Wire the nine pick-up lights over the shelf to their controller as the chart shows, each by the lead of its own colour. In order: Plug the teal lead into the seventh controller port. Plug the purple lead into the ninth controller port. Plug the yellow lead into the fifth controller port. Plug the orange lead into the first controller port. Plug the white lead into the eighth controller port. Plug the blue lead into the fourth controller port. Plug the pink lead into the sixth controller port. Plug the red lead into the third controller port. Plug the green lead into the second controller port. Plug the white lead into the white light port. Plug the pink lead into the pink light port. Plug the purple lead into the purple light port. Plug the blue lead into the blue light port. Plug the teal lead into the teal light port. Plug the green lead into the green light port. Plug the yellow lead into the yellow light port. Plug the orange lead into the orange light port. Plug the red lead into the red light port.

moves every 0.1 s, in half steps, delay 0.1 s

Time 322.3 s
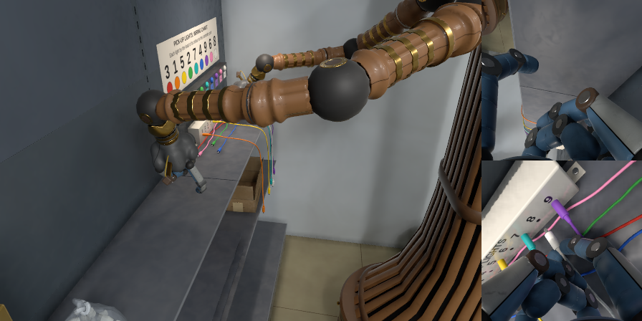C528 R482651651444582513579557480000t500527637i510499678m500476593r490499678e625590661 L453633472510592538430534437000t500472637i554500679m500521589r445500679e541548402

hold
Lt500496492
Lt500496491
Lt500496492
hold
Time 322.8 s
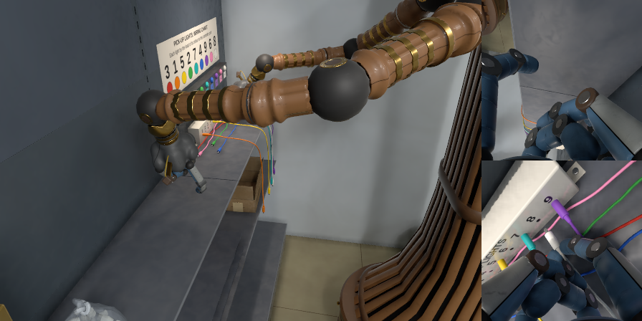C528 R482651651444582513579557480000t500527637i510499678m500476593r490499678e625590661 L453633472510592538430534437000t500472637i554500679m500521589r445500679e541548402

Lt500496491
hold
Lt500496492
R498498501501502502500 Lt500496491m500500504
R492500503501502504500 Lt500496492m500500504
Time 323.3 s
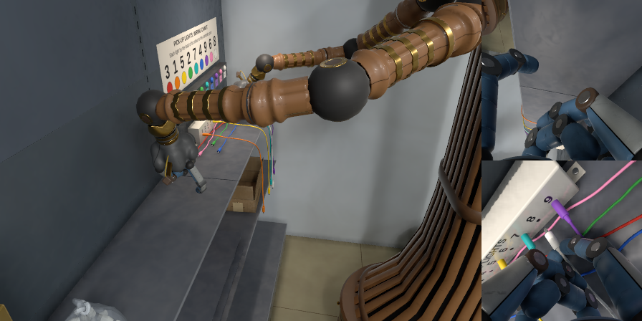C528 R482651651444582514579557480000t500527637i510499678m500475592r490499678e625590661 L453633472510592538430534437000t500473637i554500679m500521589r445500679e541548402

R492500503499502504500
R494500502 Lt500496491
R494500502501500502500
R496498501501500504500 Lt500496492
R498496501 Lt500496491
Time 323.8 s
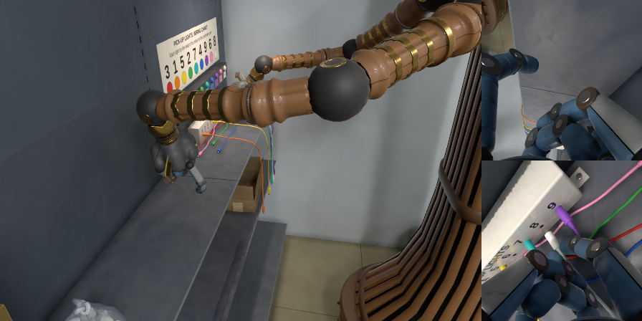C528 R479651652442580515578559479000t500527637i510499678m500476593r490499678e624590660 L453633472510592538430534437000t500473637i554500679m500521589r445500679e541548402

R498498501 Lt500496492
R496500501
R496500501 Lt500496491
R496498501
R496496501 Lt500496492
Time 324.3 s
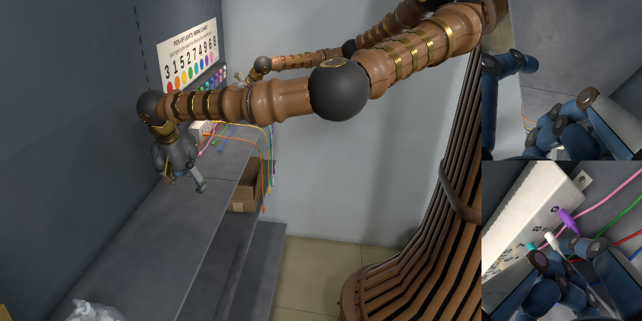C528 R478652652442580515577560479000t500527637i510499678m500476593r490500678e623590659 L453633472510592538430534437000t500473637i554500679m500521588r445500679e541548402

R495496504 Lt500496491
R495496504 Lt500496492
hold
Lt500496491
hold
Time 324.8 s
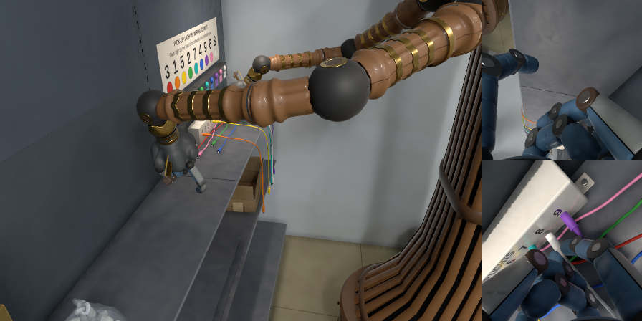C528 R477651652442580515577560479000t500527637i510501678m500476593r490501678e622589659 L453633472510592538430534437000t500472637i554500679m500521588r445500679e540548402

Lt500496492
Lt500496491
R498498501 Lt500496492
hold
Lt500496491
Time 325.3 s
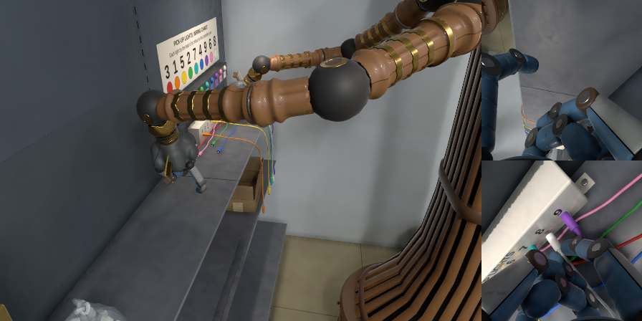C528 R477651652442580515577560479000t500527637i510501678m500476593r490501678e621589659 L453633472510592538430534437000t500472637i554500679m500521589r445500679e540548402

hold
Lt500496492
Lt500496491
Lt500496492
hold
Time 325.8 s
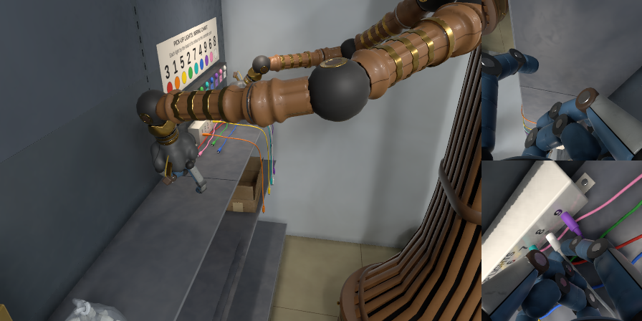C528 R477651652442580515577560479000t500527637i510502678m500476593r490501678e621589659 L453633472510592538430534437000t500472637i554500679m500521589r445500679e540548402

Lt500496491
hold
Lt500496492
R494498502 Lt500496491
R491496503 Lt500496492
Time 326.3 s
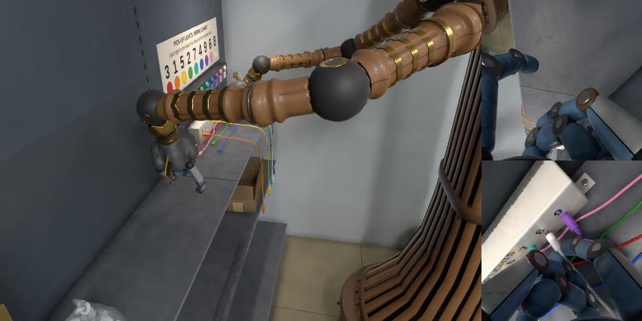C528 R477651652442580515577560479000t500527637i510502678m500476593r490502678e621589659 L453633472510592538430534437000t500473637i554500679m500521589r445500679e540548402

R488496507
R486496507t500507487i487495492r513495492 Lt500496491
R484498504i485492491r515493491
R485498501t500507486i485489491 Lt500496492
Rt500507485 Lt500496491
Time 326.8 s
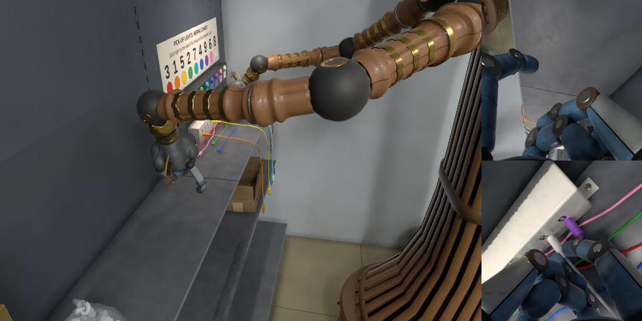C528 R474651653442580515577560479000t500528637i510504678m500476593r490504678e619588659 L453632472510592538430534437000t500473636i554500679m500521588r445500679e540548402

R493498505i488491493r513494493 Lt500496492
R499498503t500507488
R506500500 Lt500496491
R510502498
R512500498 Lt500496492
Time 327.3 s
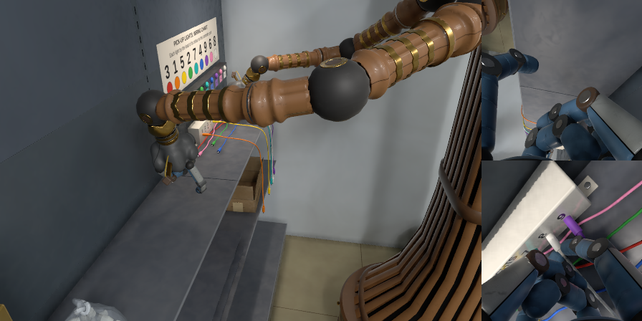C528 R475651653442580515577560479000t500528637i510500678m500476593r490501678e620589659 L453633472510592538430534437000t500473637i554500679m500521588r445500679e540548402

R508500499 Lt500496491
Rt500507485i488496493 Lt500496492
R504496499r513499492
Rt500506488i488496492r513498492 Lt500496491
Ri487495492r513498492
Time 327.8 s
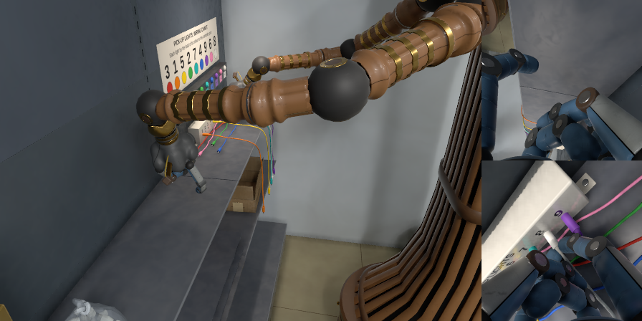C528 R476652652442580515577560479000t500528637i511496678m500476593r490497678e621590659 L453633472510592538430534437000t500472637i554500679m500521588r445500679e541548402

Rr513498492 Lt500496492
Rt500507486r513498492 Lt500496491
Lt500496492
hold
Lt500496491
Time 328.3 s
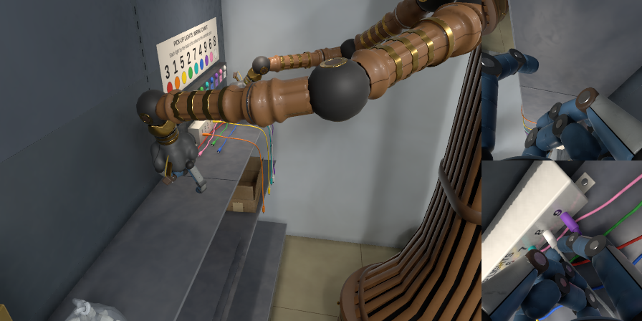C528 R477652652442580515577560479000t500527637i511494678m500476593r490495678e621590659 L453633472510592538430534437000t500472637i554500679m500521589r445500679e541548402

hold
Rt500506488i507500501r493500501 Lt500496492
Lt500496491m500500504
Rt500507487i507500501r493500501 Lt500496492m500500504
Rt500507485i507501500r493501500
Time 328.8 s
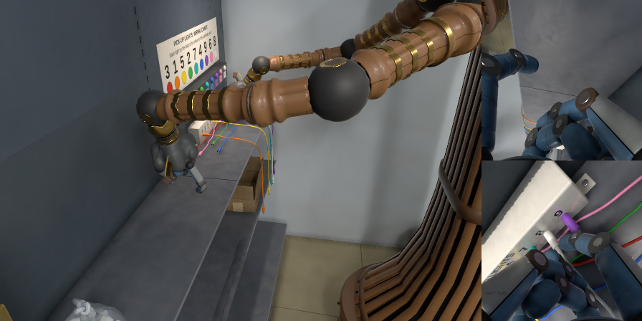C528 R476651652442580515577560479000t500528637i516494679m500476593r485496678e621590659 L453633472510592538430534437000t500472637i554500679m500521589r445500679e541548402

Ri507503500r495502500 Lt500496491
Ri507505500r493503500
Rt500507488i508506501r492504501 Lt500496492
Ri508505502r492504502 Lt500496491
Ri506502504r493503503 Lt500496492
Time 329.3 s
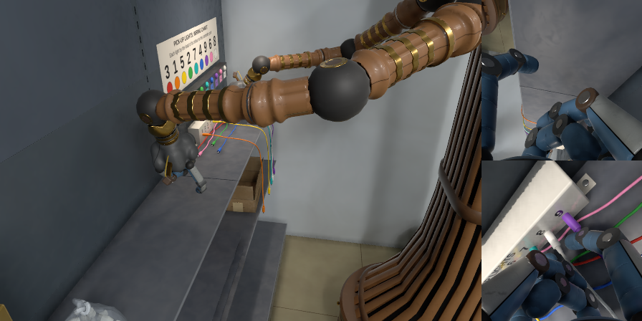C528 R476651652441580515577560479000t500527637i522500677m500476593r478499677e621590659 L453633472510592538430534437000t500472637i554500679m500521589r445500679e541548402

Ri501499502r497501503
R503502501i496495501r502499502 Lt500496491
Ri494493500r506498500
Ri493492499r508496499 Lt500496492
Ri497498499r505497499 Lt500496491
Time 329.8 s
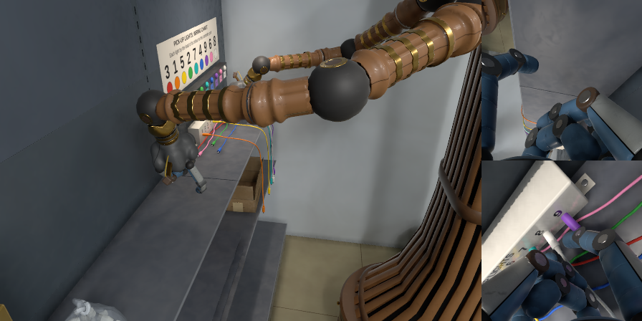C528 R476652652442580515577560479000t500528637i519494679m500476593r481497679e621590659 L453633472510592538430534437000t500473636i554500679m500521588r445500679e540548402

Rt500506486i501504500r500501500 Lt500496492
Rt500507485i503507501r497503500
Ri503506501r497504500 Lt500496491
Rt500507485
Ri502503500 Lt500496492
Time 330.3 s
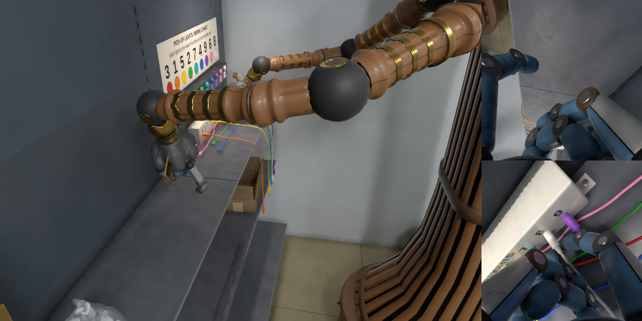C528 R476651652442580515577560479000t500528637i519498679m500475592r481499678e621590659 L453633472510592538430534437000t500472637i554500679m500521588r445500679e541548402

Ri503504500 Lt500496491
Rt500507486i504504501r498501501 Lt500496492
Ri505504501r497501501
Ri504502502r496501502 Lt500496491
Ri504500502r496501502
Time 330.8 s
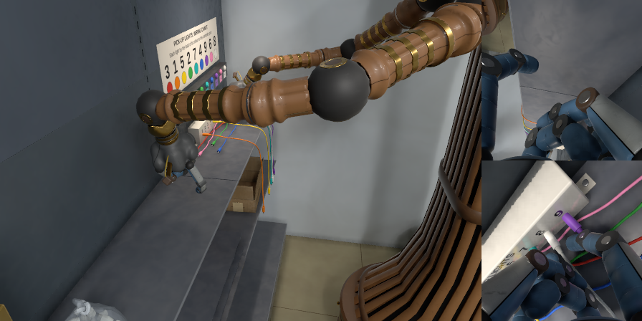C528 R476651652442580515577560479000t500528637i521502678m500476592r481500679e621590659 L453633472510592538430534437000t500472637i554500679m500521588r445500679e541548402

Rt500507485i503498503r496500502 Lt500496492
Ri501497502 Lt500496491
Ri500496501 Lt500496492
Ri499496500r498500501
R504494499t500501498i500501500m500501503r501501500 Lt500499497m500500502
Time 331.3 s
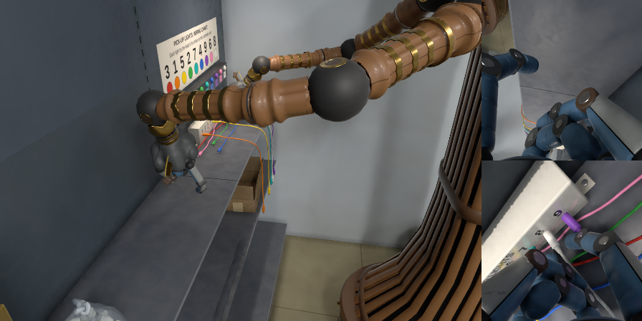C528 R477651652442580515577560479000t500527636i520498680m500476592r479500680e621590659 L453633472510592538430534437000t500472637i554500679m500521588r445500679e541548402

R515476494i500502500
R527456488t500501498r501500499 L504498505500498500500t500499497m500500502
R542444474501502502500t500501498m500500502 L510500526500496500500
R550442456501504504500 L513502553498494501500t500499498
R555450440502506506500m500500502 L516504577499492503500e482502528
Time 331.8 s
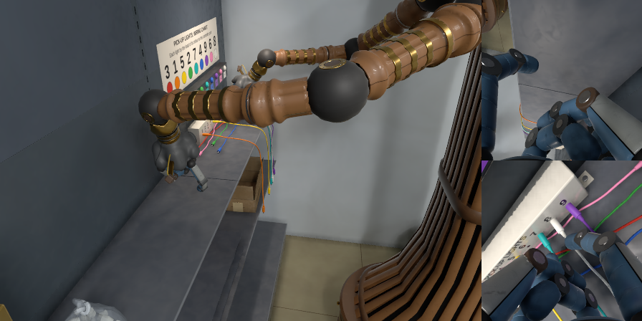C528 R485640646440578516575562478000t500526638i520499680m500476591r480500679e628590662 L454633478509592538431533435000t500473637i554500679m500521588r445500679e540549403

R557458428503506508500m500500502 L518506591499490503500t500499497e478500534
R556464420503506508500m500500502 L519506599498488501500e478504540
R556466420503506508500m500500502 L521508603500488500500e478506544
R558466419503508508500 L521508603500488500500e476504549
R556466420505508507500 L521506603500488500500t500499498e475504554
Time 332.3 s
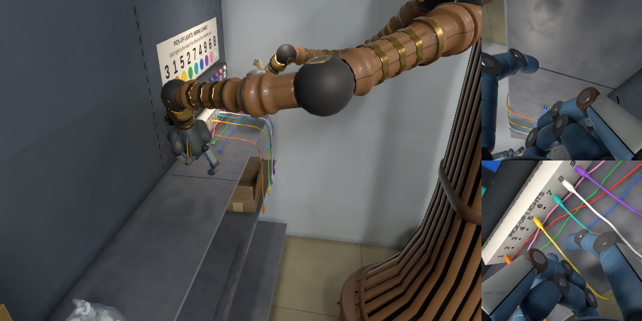C528 R498630628436573522569568476000t500526638i520499680m500476591r480500679e635597659 L458636502505593538438532429000t500474637i554500679m500521588r445500679e536549410

R552470426505506507500m500500502e499528473 L520506601499488503500e474504558
R544474435503504508500e497526474 L523508602499488503500t500499497e475504560
R535480451502504506500 L523508602500488500500e475504567
R526486465501504504500 L521508603500490500500e476504573
R512492481m500500502 L521508603501490502500e476502575
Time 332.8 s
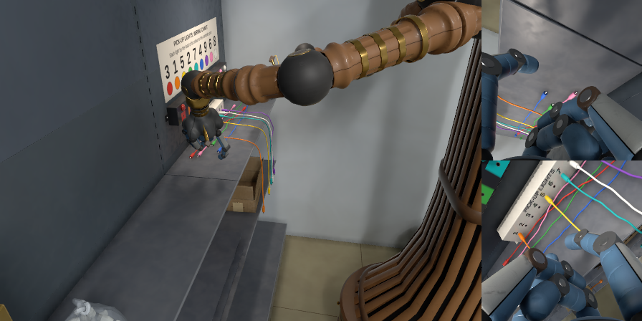C528 R509623611432568527563573475000t500526638i520499680m500476591r480500679e637604653 L464638531501593537447531422000t500474637i554500679m500521588r445500679e530549425

R504498494m500500502 L520508601499488503500t500499498
Rm500500502 L520506601498488501500
L519512599500488500500e488510583
L516526586501492502500e491512580
Rm500500502 L509536565501496502500
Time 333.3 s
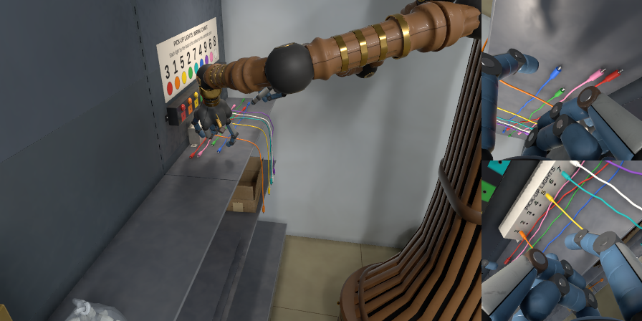C528 R510623609432568527563573474000t500526638i520499680m500477591r480500679e636605652 L469642559497593536455531416000t500474637i554500679m500521588r445500679e525549446

L503538544501498502500
L499530526
L502514510
Rm500500502 L502502499
Rm500500502
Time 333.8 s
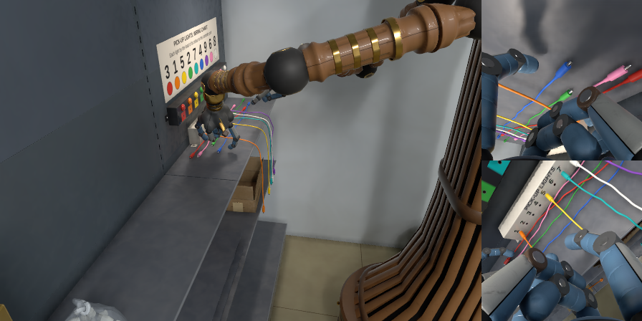C528 R510623609432568527563573474000t500526638i520499680m500476590r480500679e636605652 L469650569496593535456530415000t500474637i554500679m500521588r445500679e525554458

R503498497m500500502
hold
hold
R501500497m500500502 L501498496
R501498496
hold
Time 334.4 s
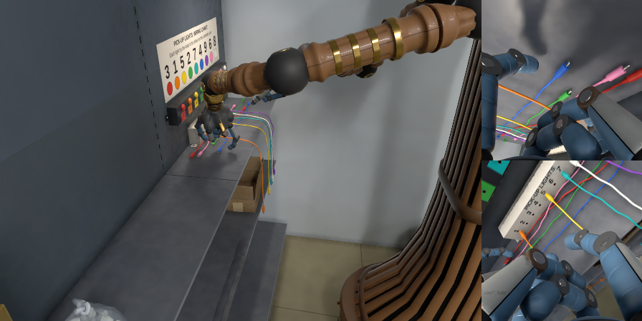C528 R510623609432568527563573474000t500526638i520499680m500477591r480500679e636605652 L469650568496593536456530415000t500474637i554500679m500521588r445500679e525554457

hold
Rm500500502
Rm500500502 Li499500500r502500500
Rm500500502 Lr501500500
hold
Li498500500r502500500
Rm500500502
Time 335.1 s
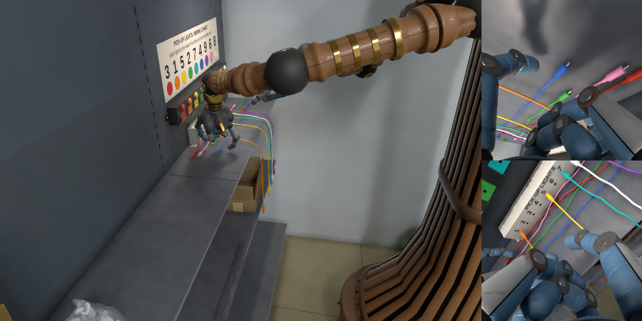C528 R510623609432568527563573474000t500526638i520499680m500477591r480500679e636605652 L469650568496593536456530415000t500474637i554500679m500521588r446500679e525554457

Li498500500
Li498500500r502500500
Li498500500
Rm500500502 Li498500500r502500500
Rm500500502 Li498500499r502500499
Rm500500502 Li498500499r502500499
Li498500499r502500499
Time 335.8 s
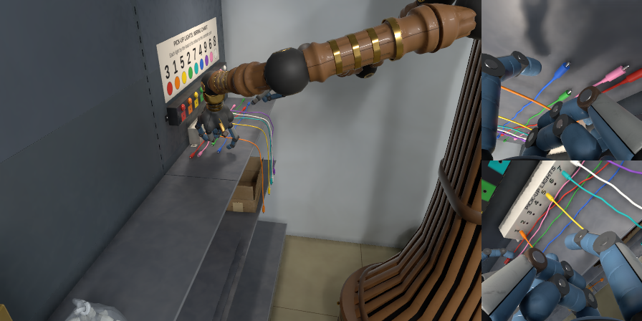C528 R510623609432568527563573474000t500526638i520499680m500477590r480500679e636605652 L469650568496593536456530415000t500474637i549500678m500521588r451500679e525554457

Li498500499r502500499
Lt500496493i495500498m500500504r505500498
L503498497500498500500t500496492i495500498r505500498
L503500497500496500500t500496491i495500498r505500498
L503502497500494500500t500496492i495500498r505500498
L503506497500494500500t500496492i495500498r505500498
L503508497500494500500t500496493i495500498m500500504r505500498
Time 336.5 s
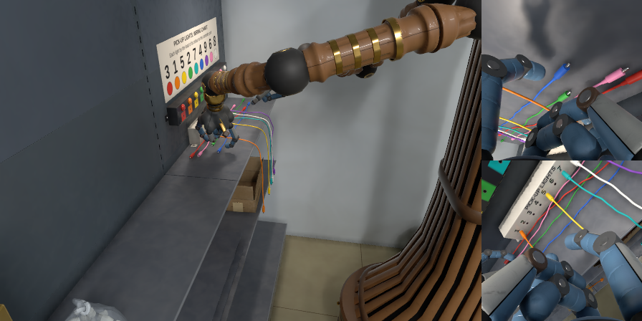C528 R510623609432568527563573474000t500526638i520499680m500477590r480500679e636605652 L469650568495593535458530414000t500473636i542500675m500521589r458500675e525554457

Rm500500502 L503510497500494500500i495500498r505500498
L503510497500494500500t500496491i495500498r505500498
L503510497500494500500i495500498r505500498
Rm500500502 L505510496500494500500t500496493i495500498r505500498
L505510496500494500500t500496492i495500498r505500498
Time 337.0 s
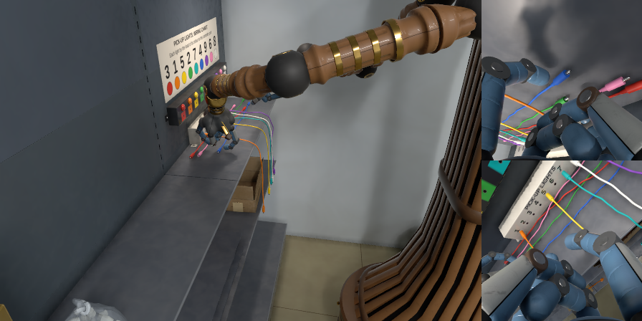C528 R510623609432568527563573474000t500526638i520499680m500477591r480500679e636605652 L469654568493593535464530412000t500473636i535500672m500521588r465500672e526556457

L502510495500494500500t500496493i495500498r505500498
L502510495500494500500i495500498r505500498
Rm500500502 L503510497500494500500t500496491i495500497m500500504r505500497e502504510
Rm500500502 L503510497501494502500i495500498r505500498e500504511
Rm500500502 L503508497501494502500t500496492i495500497r505500497e501506508
